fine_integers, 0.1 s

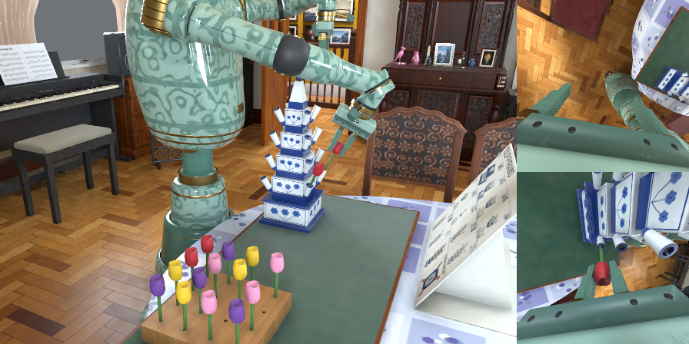R 442 -40 203, -44 5 -90, -90 -3 44, 24. L 346 340 422, 0 0 -100, 1 -100 0, 110. Base. Camera 531 -1237 568, -24 91 -34, 97 26 1
44246,-3957,20335,20101,-19669,-5188,2416,34632,34025,42220,31407,133,-36,11000,0,0,0

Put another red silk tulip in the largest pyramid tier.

44199,-3989,20295,20100,-19667,-5192,3916,34622,34008,42227,31410,134,-35,11000,16,7,-2
